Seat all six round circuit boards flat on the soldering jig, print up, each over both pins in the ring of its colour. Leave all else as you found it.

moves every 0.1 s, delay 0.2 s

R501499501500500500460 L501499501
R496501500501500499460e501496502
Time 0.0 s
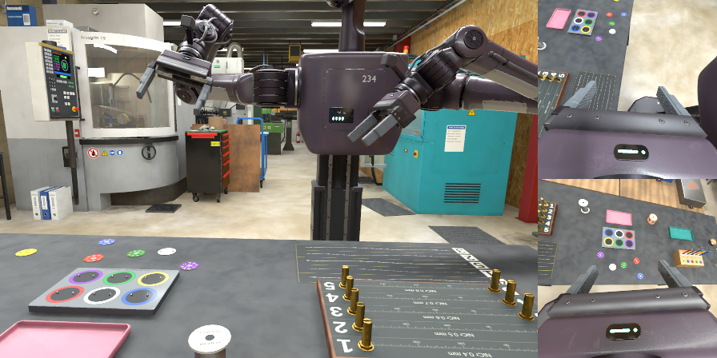C511 R448496430480572433404473499110e437479536 L549515437427568498499501600110e669492443

R488504498502501497460e505489506
R479512496503502495500e509483510 L501500501
R472522493504502494500e511475510
R469531493505502493460e507478505
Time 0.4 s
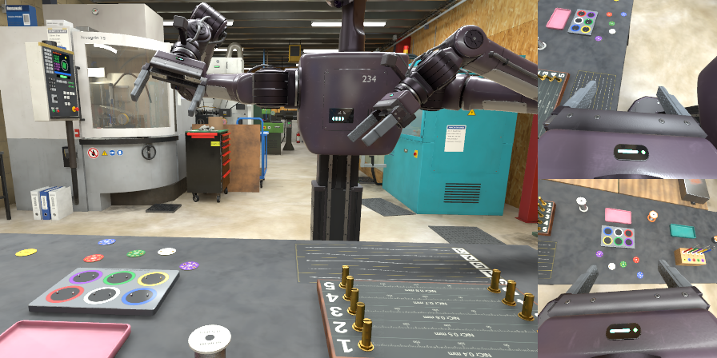C511 R444498429482574435403476499102e438477538 L549515437427568498499501600110e669492443

R469538494505502493466
R472543494504502494500
R475545494503501495500
R477546495503501495500
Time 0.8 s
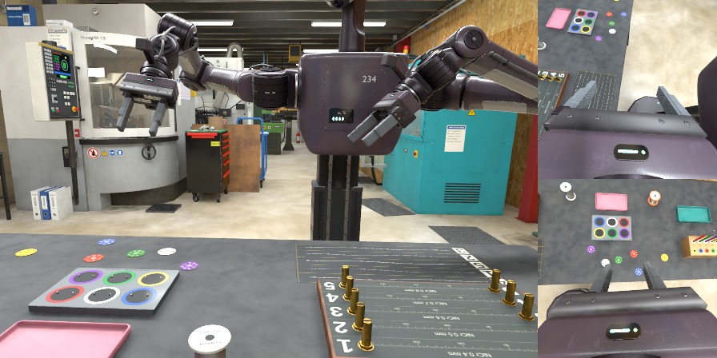C511 R429515425489581443401488501046e440469539 L549515436427568498498501600110e669492443

R479546496504502495500
R480546496504502496500
R481545496503501496500
R485538497502501497500e490509483
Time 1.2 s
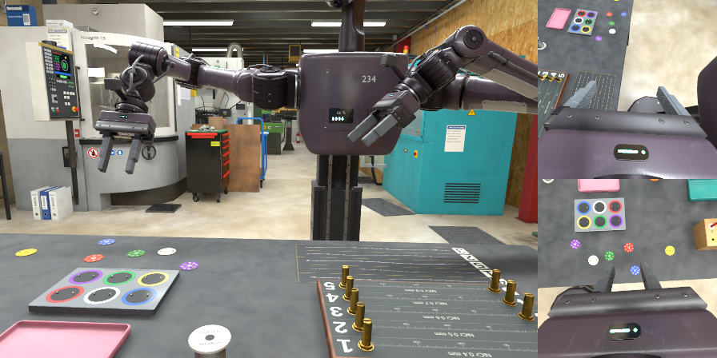C511 R420533423494585447400495502046e438469534 L549515437427568498498501600110e669492443

R490529498501501498500e493507487
R494518498501501498500e495503491
R497510500
R499504500
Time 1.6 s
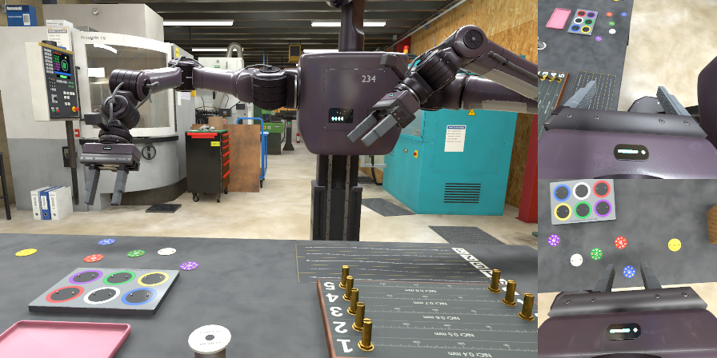C511 R413549421498587450400499504046e434471528 L549515436427568498498501600110e669492443

hold
hold
hold
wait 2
R502498502
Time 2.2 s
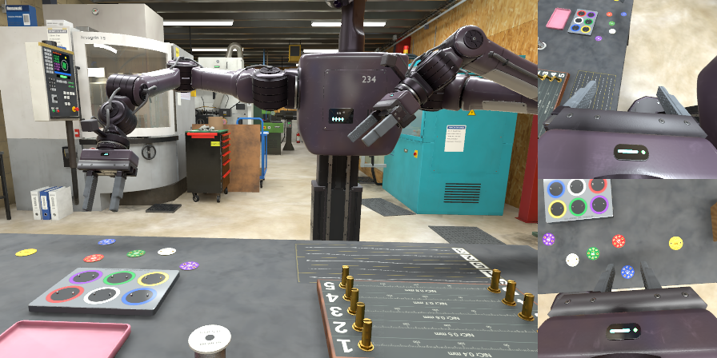C511 R412551421498587450400500504046e433471526 L549515436427568498499501600110e669492443

hold
hold
R501498501
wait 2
L501498501
R501500501e499498498 L501496501e500496500
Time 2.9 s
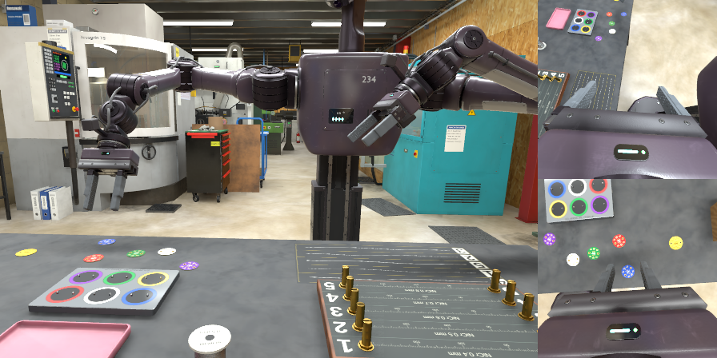C511 R413551421498587450400500504046e433471526 L549515436427568498499501600110e669492443

Re498496497 L501494501e500494500
Re498493497 L501492501e500493500
Re498492496 L501490502e500491500
Re498490496 L501488501e500489500
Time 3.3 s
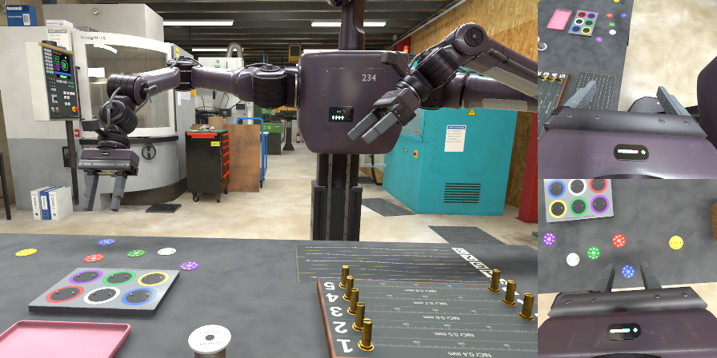C511 R413551421498587450400500504046e433470526 L549513436427568498499501600110e669491443

Re498488495 L501487501e500487500
Re498487494 L502485501e500486499
Re498488494 L502483501e499485499
R501499501e497486494 L501481501e499483499
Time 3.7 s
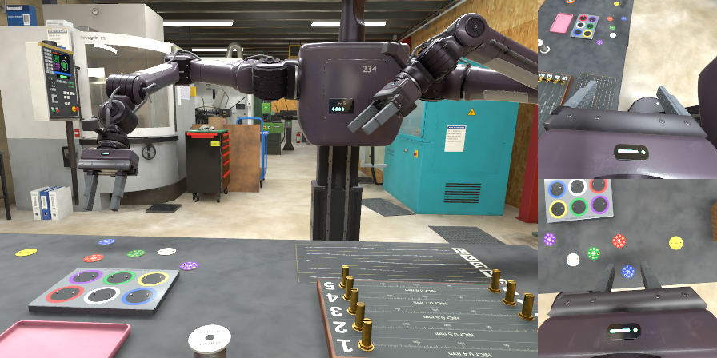C511 R413551421498587450400500504046e432464524 L549508437427568498499501600110e670484443

Re496483492 L501480502e499480500
Re496482491 L501480502e500480500
Re496482491 L501479501e500479500
Re496483490 L501479501e500479499
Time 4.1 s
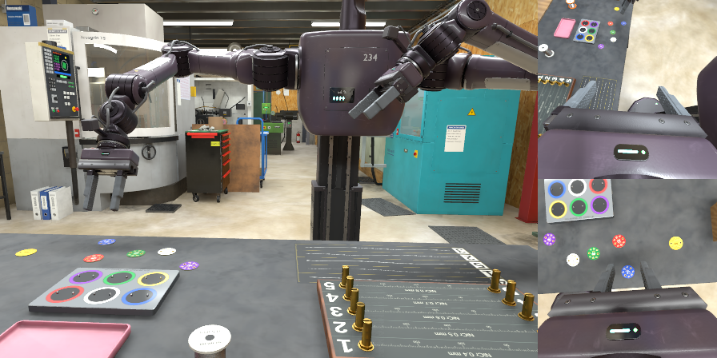C511 R413551421498587450400500504046e431457521 L549499437427568498499501600110e669476443

Re497484490 L501478501e499479499
Re497485490 L502477501e499479499
Re497485490 L502477501e499480499
Re497486489 L501478501e499480499
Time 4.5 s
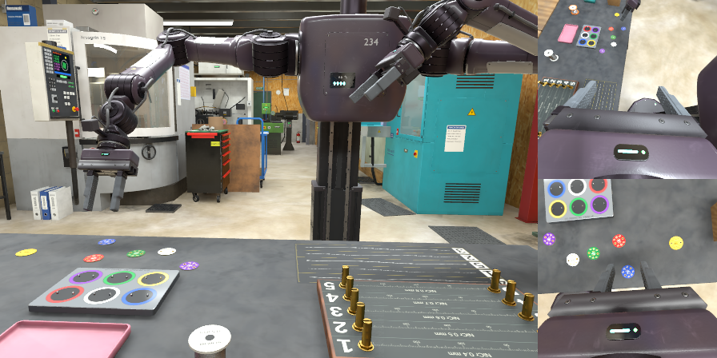C511 R413551421498587451400500504046e430451519 L549491437427568498498501600110e669468443

Re497486488 L501478501e499480499
Re497486488 L501479501e499480499
Re497486488 L501480501e499480499
Re497486487 L501481502e499481500
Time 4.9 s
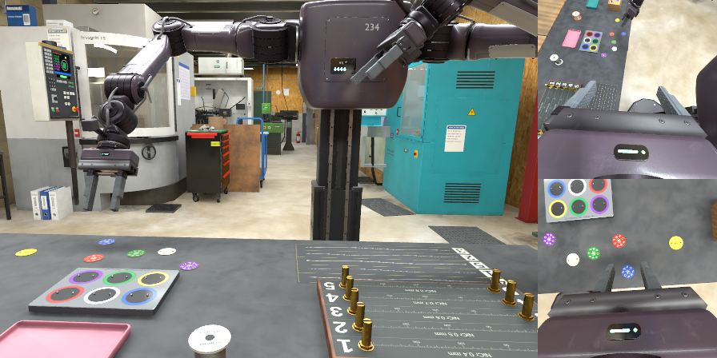C511 R413551421498587451400500504046e428443513 L549480436427568498498501600110e669457443

Re497486486 L501482502e500481500
R501498501e498488487 L502483501e500482500
Re498490489 L502485501e500485500
Re499493491 L501487501e499488500
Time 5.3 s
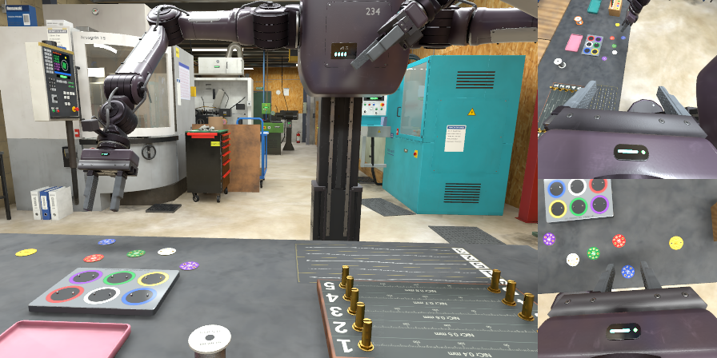C511 R413551421498587451400500504046e427436508 L549472437427568498499501600110e670448443

Re499494492 L501489502e499490499
L501491502e498492498
R501499502 L502492501e498494498
L502493501e499495499
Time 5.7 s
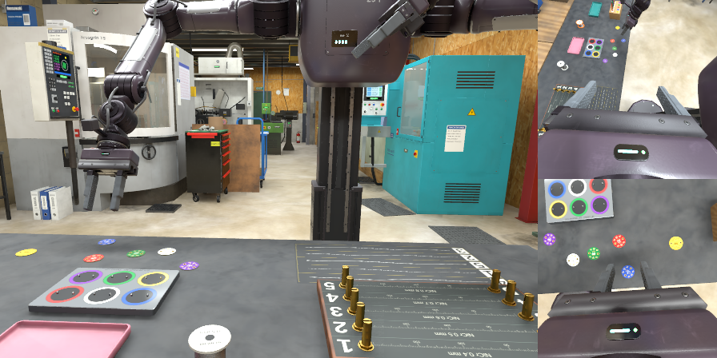C511 R413551421498587450400500504046e427433505 L549467437427568498499501600110e669444443

Le500497500
hold
hold
hold
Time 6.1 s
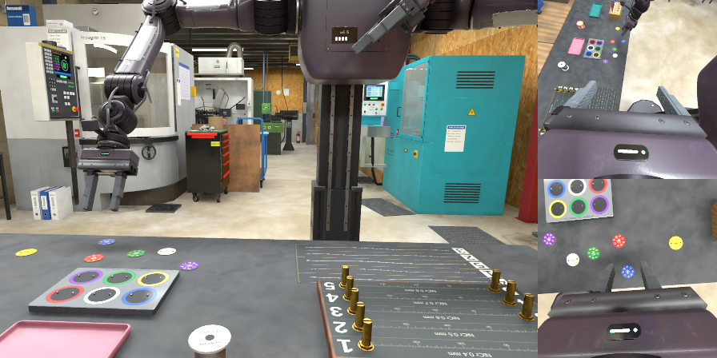C511 R413551421498587450400500504046e427433504 L549465437427568498499501600110e670442443

R502506501 L501499501
R502516501
R502527501500499500500
R502532502
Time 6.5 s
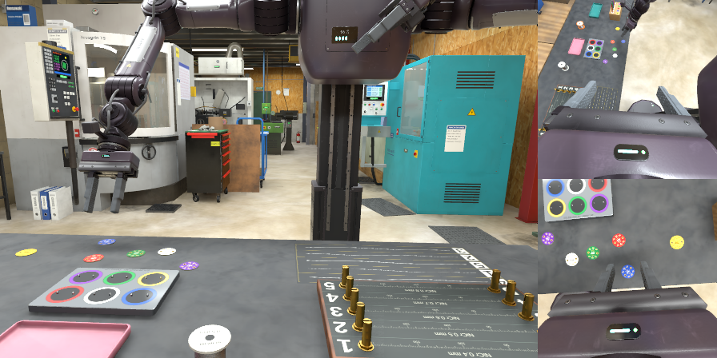C511 R413555421498587450400500504046e427434501 L549465437427568498499501600110e669442443

R503527502
R502519502
R501511501
R501506502
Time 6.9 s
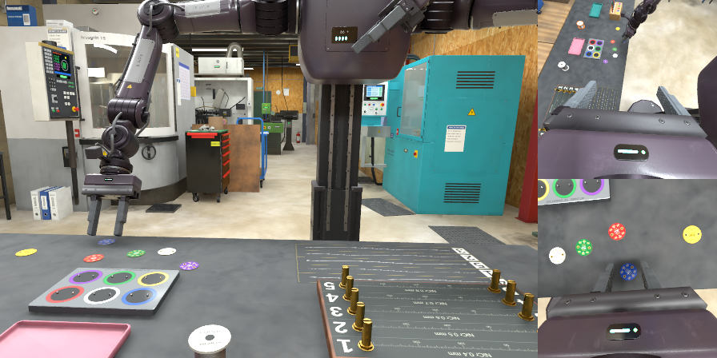C511 R413567421499587450400500503046e427441493 L549465436427568498499501600110e669442443

R501502501
hold
hold
R501500501500500500484
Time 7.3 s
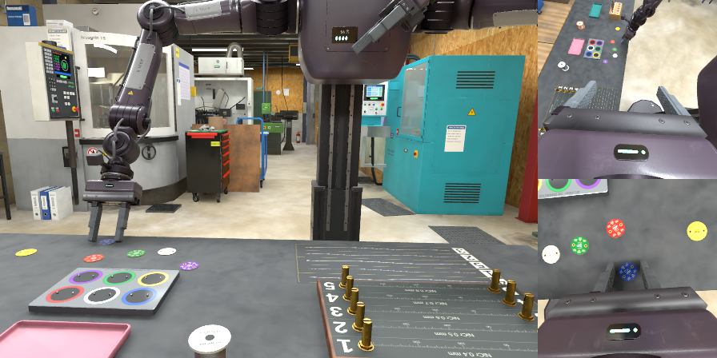C511 R413569422498587450400500503046e427442492 L549465437427568498499501600110e670442443

hold
hold
hold
hold
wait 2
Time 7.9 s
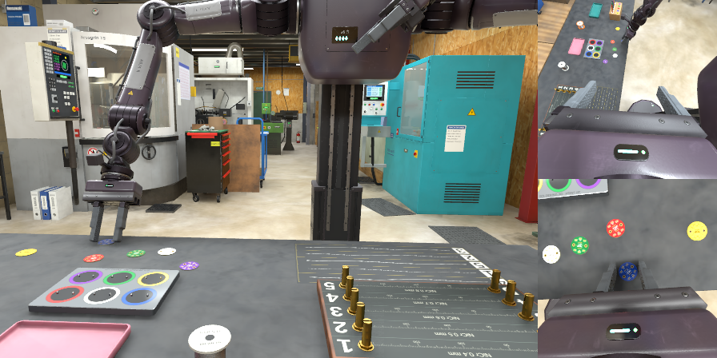C511 R413569422499587450400500503035e427442492 L549465437427568498499501600110e669442443

hold
R501492501
R502483499500501500500
R508475489500505500500
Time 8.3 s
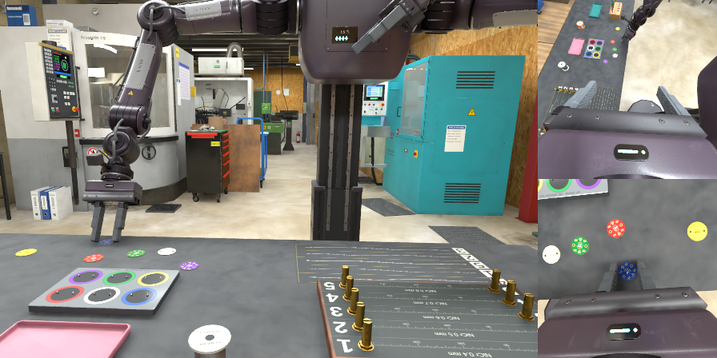C511 R414568422499587450400500503035e427442492 L549465436427568498498501600110e669442443

R515473479500509500500
R522481469500513500500
R526492463500516500500
R528498460500517500500
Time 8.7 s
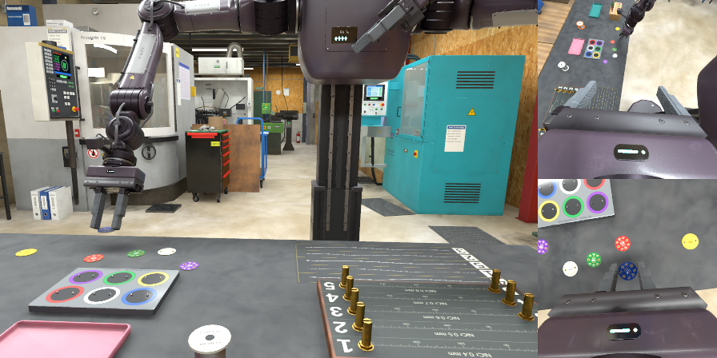C511 R419558413492587451401500516035e427438495 L549465437427568498499501600110e670442443

R527499460500517501500
R527499461500517501500
R528498461500517500500
R528498462500517500500e518516454
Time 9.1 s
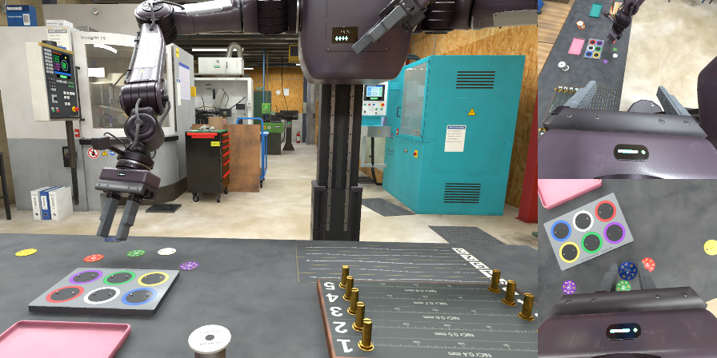C511 R431558395480587455409500541035e429445481 L549465436427568498498501600110e669442443

R528498462500518500500
R528498461500518501500
R527499462501517500500
R526501465500516500500
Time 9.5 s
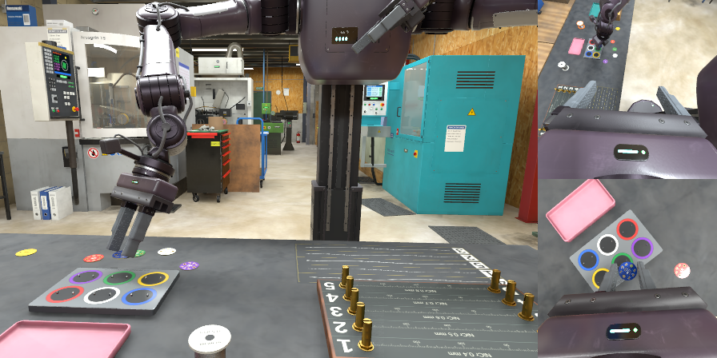C511 R442558377468587462423500564035e439452461 L549465436427568498498501600110e669442443

R523504470500514500500
R516508481500509501500
R509509491500505501500
R503508497
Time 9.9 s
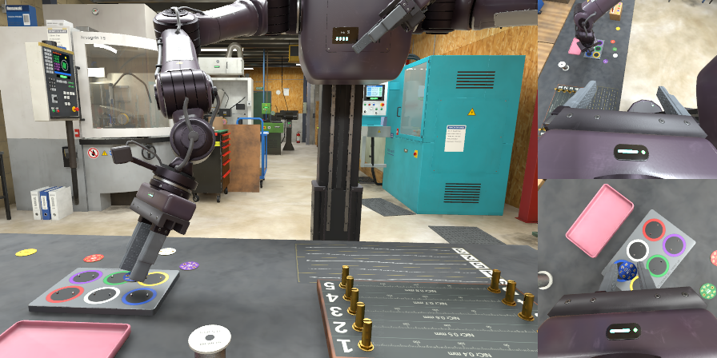C511 R452560364461587469437499578035e454460446 L549465436427568498498501600110e669442443

R500506500
hold
hold
R501499501
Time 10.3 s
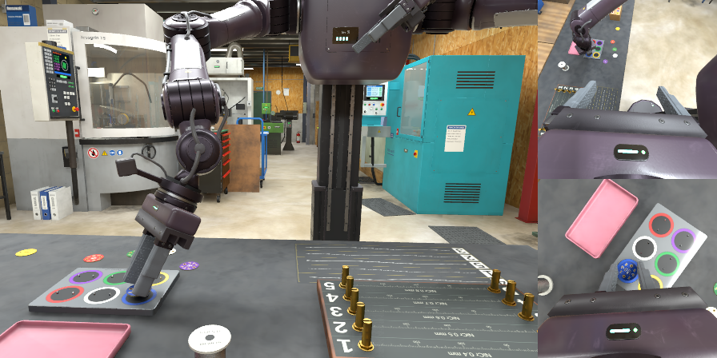C511 R452563363460587470439499579035e457462444 L549465437427568498499501600110e669442443

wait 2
R501500501
hold
R501501502
R501502501
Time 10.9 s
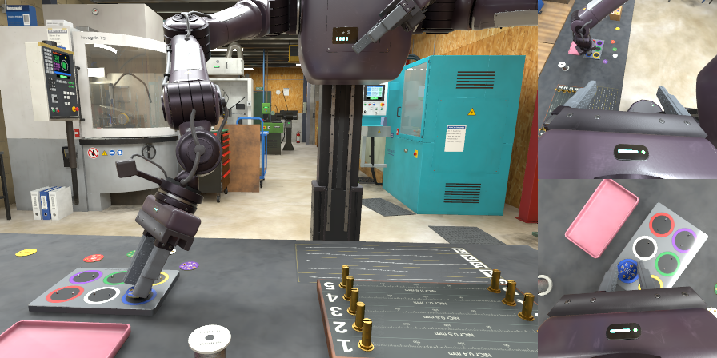C511 R453564362460587470439499579035e457462444 L549465436427568498499501600110e669442443

R501503501
R501502501
R501502501
R501502501
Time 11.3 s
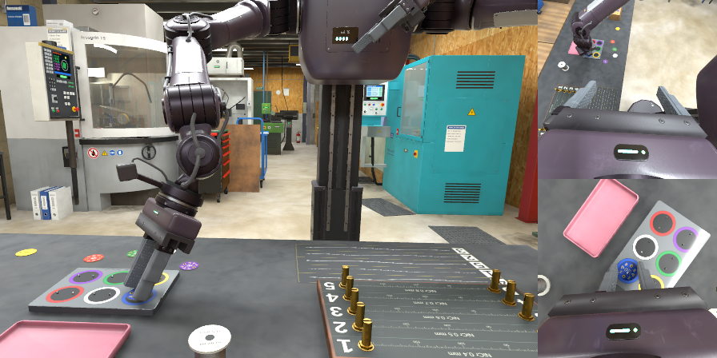C511 R452565363460587470439499579035e458463444 L549465437427568498499501600110e669442443

hold
hold
R501499501
hold
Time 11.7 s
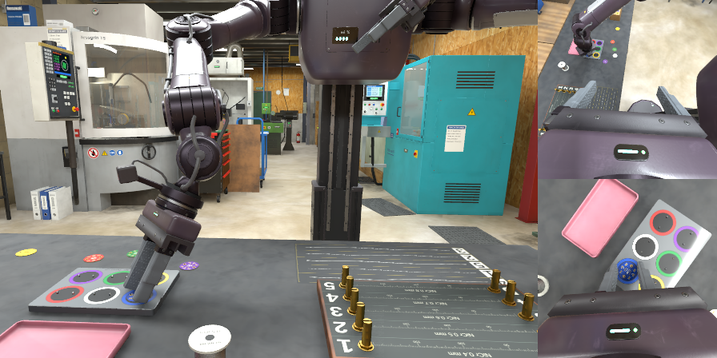C511 R452565363460587470439499579035e458463444 L549465437427568498499501600110e669442443

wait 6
R501499501500500500511
hold
hold
hold
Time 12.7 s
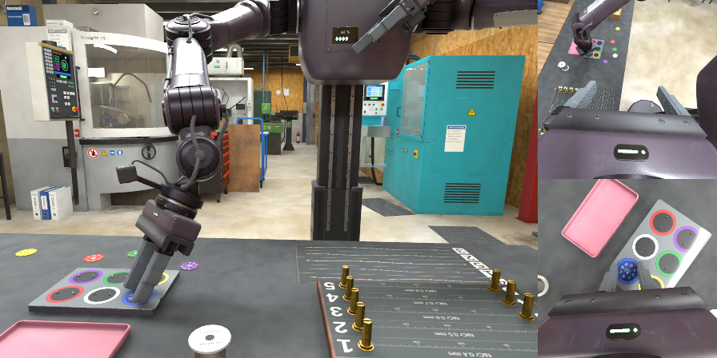C511 R452565363460587470439499579035e458463444 L549465436427568498499501600110e669442443

hold
hold
R500497502
R500491503
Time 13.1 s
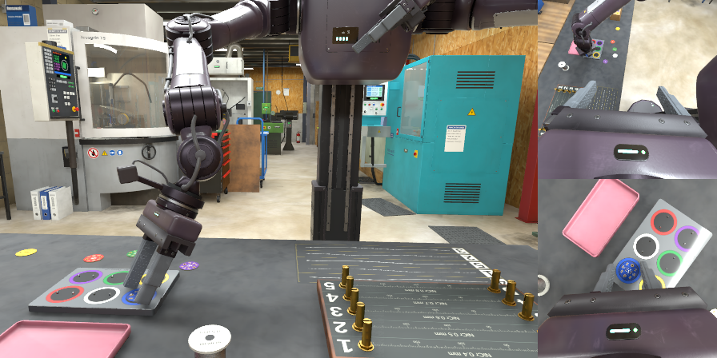C511 R453565362460587470439499579046e458463444 L549465436427568498498501600110e669442443

R502484507
R507482520499498500500
R511485534500497499500
R514491544500497499500
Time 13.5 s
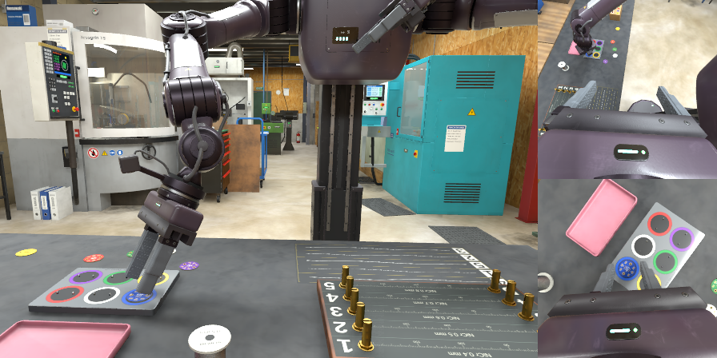C511 R454560366461587469437500578046e452460447 L549465436427568498499501600110e669442443

R516496547500496500500
R515501545501496500500
R513504540501497500500
R510507528
